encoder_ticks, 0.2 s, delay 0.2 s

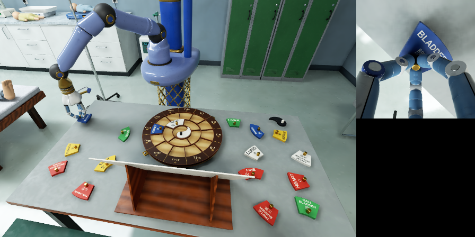R joints 17 58 -14 75 16 49 -69, 570 -246 45, 0 0 -100, 83 55 0, 7, tips 0 -10 146, 9 5 146, -11 7 146. Torso joints 576. Base. Camera 1088 535 659, -70 -29 -65, -35 93 -3
2245,2711,1886,2902,2232,2602,1259,7,0,-10,146,9,5,146,-11,7,146,576,0,0,2048

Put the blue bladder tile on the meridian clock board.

2113,2640,1809,3000,2297,2602,1527,0,0,-3,142,-1,0,140,-2,1,141,577,0,0,2048
